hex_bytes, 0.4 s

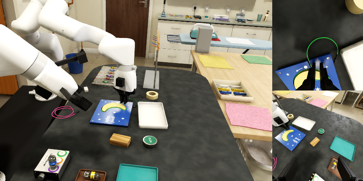R -145 330 601, 63 71 32, 45 0 -89, 89. L -29 521 962, 0 100 0, 91 0 -43, 10. Camera 1412, 2 44 90, 100 -5 0

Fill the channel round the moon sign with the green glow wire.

8008008008008008000007D087D7FC7EF804B22E29
